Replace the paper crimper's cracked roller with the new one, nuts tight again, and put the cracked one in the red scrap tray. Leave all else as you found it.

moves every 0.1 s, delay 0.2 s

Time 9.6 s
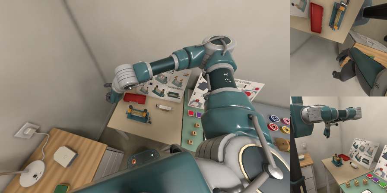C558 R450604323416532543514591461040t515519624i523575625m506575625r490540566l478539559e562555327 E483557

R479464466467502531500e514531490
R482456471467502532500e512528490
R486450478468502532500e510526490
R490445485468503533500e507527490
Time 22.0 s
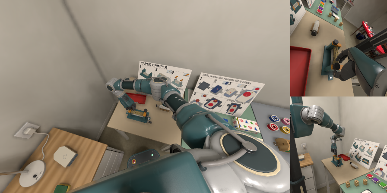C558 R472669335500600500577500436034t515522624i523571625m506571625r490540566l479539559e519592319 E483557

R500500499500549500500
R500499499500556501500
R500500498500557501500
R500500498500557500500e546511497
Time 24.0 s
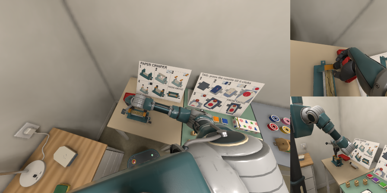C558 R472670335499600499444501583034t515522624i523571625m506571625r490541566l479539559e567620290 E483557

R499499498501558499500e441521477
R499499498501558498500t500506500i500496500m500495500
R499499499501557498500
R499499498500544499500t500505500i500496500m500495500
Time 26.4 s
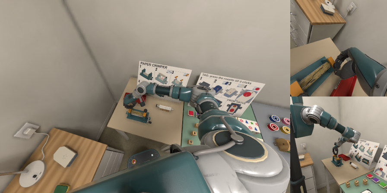C558 R472669335501600500401501484019t514530624i523565625m506564625r490541557l478541552e568600310 E483557

R499498497499444500500e449493516
R500498497500443500500
R500498498500444499500
R500498498500444499500
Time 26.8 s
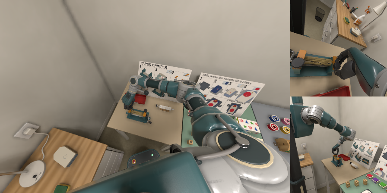C558 R472669334500600500444500417020t514529624i523564625m506563625r490542556l478542550e552598316 E483557

R500498498500444499500e447487503
R501498498501444499500
R501498498501444499500t503517495r500501500
R501498498501444499500
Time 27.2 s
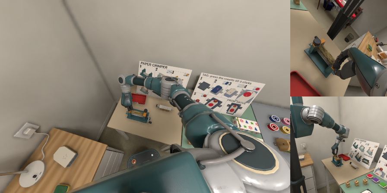C558 R472669334499600500518500402020t514529624i523564625m506563625r490542556l478542550e532594319 E483557

R501498499501456499500t501509498i500497499m500497499e477490501
R501498499501476499500t499500500i500501500m500501500r500499500
R501498500501492499500t498499500
Rt498499500i500501500m500502500
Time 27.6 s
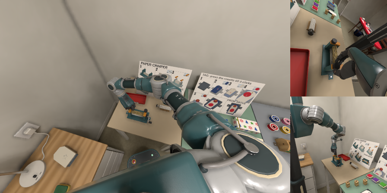C558 R472669334499600500575500433021t516528625i524564625m507563625r490543556l478542550e521590320 E483557

Rt499499500i500502500m500502500
Rt500499499i500503500m500503500
Rt500496499i500505500m500506500r500499504l501498502
Rl501498505
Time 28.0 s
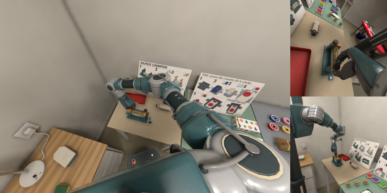C558 R472669335500600500577500436026t514525625i523566625m507565625r490542556l478542550e519589320 E483557

Rt500498500i500503500r500497504l500499504
Rr500499505l500499505
R499500498t501501500m500501500
Rr500501503l501499504
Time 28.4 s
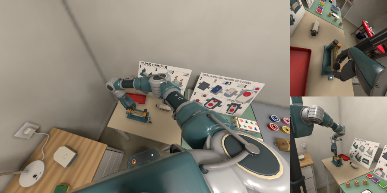C558 R472669335500600501577500436034t514522624i523570625m507571625r490540560l478540554e519589320 E483557

Rr500500502l501500502
R499499499r500500502
hold
R499499499500503500500
R500499498500521500500
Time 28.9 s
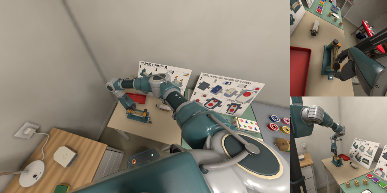C558 R472669335500600501577500436034t515522624i523571625m507572625r490540566l479539559e519589320 E483557

R500500498500541500500
R501500499500553500500
R501500499500555500500e533510501
R500500498500555501500
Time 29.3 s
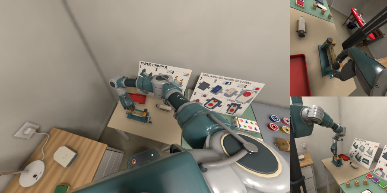C558 R472669335501600501549500413034t515522624i523571625m507572625r490540566l479539559e522591320 E483557

R500500498500555501500
R500499498500556501500e552510494
R499499498500556501500
R499499498500556501500
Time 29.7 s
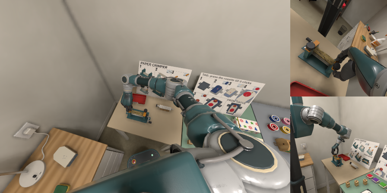C558 R472669335501600500475500403034t515522624i523571625m507572625r490540566l479539559e537595319 E483557

R499500498501555501500e550507486
R499499499501552501500
R499499498501550501500
R498500498500548501500e530509481
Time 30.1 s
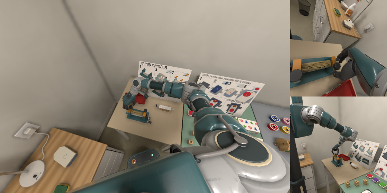C558 R472669335501600500415501448034t515522624i523571625m507572625r490540566l479539559e558599315 E483557

R497500496500548501500e522526469
R498500497501548501500e514539460
R499499498501548500500
R499499499501549500500
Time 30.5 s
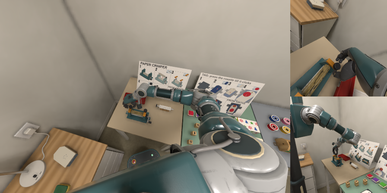C558 R471669335500600498401500513034t515522624i523571625m507572625r490540566l479539559e570603307 E483557

R498499499501551500500
R498500498502554500500
R498499499502555499500
R499499499501556499500
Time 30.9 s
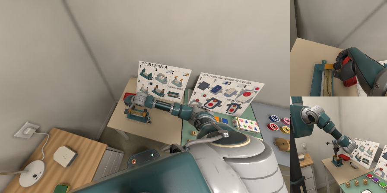C558 R472669335499600498432501573034t515522624i523571625m507572625r490540566l479539559e569617293 E483557

R499500499501556499500
R499500498501556499500t500503500i500497500m500496500e444517481
R499499498501555499500t500504500i500496500m500495500
R499498499501550499500t500504500i500496500m500495500e445503492
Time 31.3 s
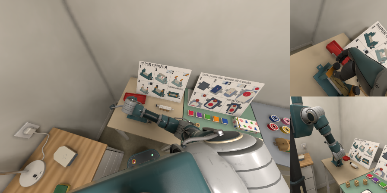C558 R472669336498600499502501600034t515522624i523571625m507571625r490540566l479539559e552631279 E483557

R498499497500531499500t500504500i500496500m500494500
R498499498500510498500t500504500i500496500m500494500
R500499498500497499500t500504500i501500500m500499499
R500499498500490499500t500503499i500499499m500497498
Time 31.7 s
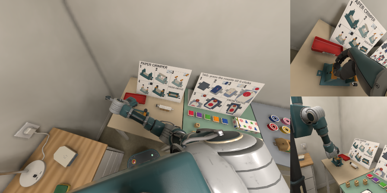C558 R472669335498600500554501584025t515527624i523567625m507566626r490540566l479539559e533633275 E483557

R499500498500473500500t500509497i499495498m499494497r500501498l500500498
R499500499500456500500t500511497i499493499m499492498r500500497e548494513
R499499499500447500500t500511497i499494499m500492497r500500497l501500497
R499499499500445500500t500513497i499494499r500500497
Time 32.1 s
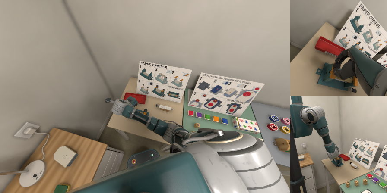C558 R473669335499600500533500595021t516529624i524565625m506565625r490541565l479539558e538633275 E483557

R499499498500445500500t500515496i499494498m500492497r500500497l501501498e553476527
R499499498500445500500t500516495i499494498r500500497l500500498
R499499498499445501500m500491497r500500497l500500498
R499499498499446501500l500500498
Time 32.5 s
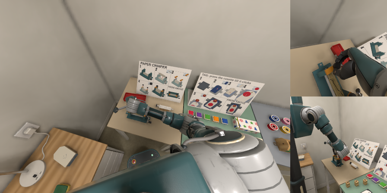C558 R472669335500600500459500591020t516529624i524564625m506564625r490540561l479540555e559627284 E483557

R499499498499449501500r500501497l500501498
R499499498499451500500
R499499499499453500500
R499499499500454500500t500515496r500501499l500501499
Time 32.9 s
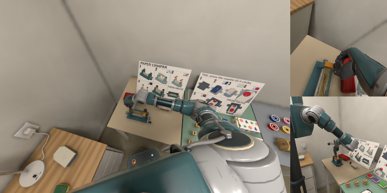C558 R472669335500600500409500540020t516529624i524564625m506565625r490541558l479540552e571613297 E483557

R499499498500453500500
R499499498499451500500
R499499498499448500500m500492497r499501499
R499499498499446500500
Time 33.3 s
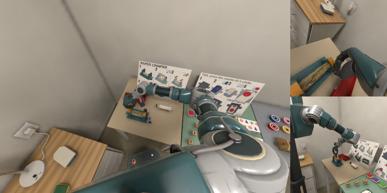C558 R472669335501600501401501485020t516529624i524564625m506564625r490542557l478541551e567602309 E483557

R499499498500445500500e450491518
R499498498500445499500
R499498498500445499500
R499499498500445499500e445485509
